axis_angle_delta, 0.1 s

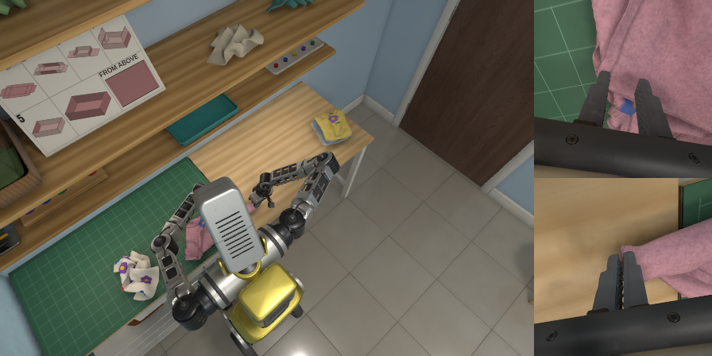R 337 -277 805, 9 26 -96, 0 97 26, 4. L 459 -85 825, 1 -1 -100, -90 44 -1, 27. Base. Camera -257 132 2303, 39 -32 -86, -66 -75 -3

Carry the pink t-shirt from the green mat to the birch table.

right position: 0.0 0.0 0.0; gripper: 0.5
left position: -0.1 0.1 -1.1; rotation: 0.21 0.96 0.18 0.2
base: 0.0 0.0 0.0
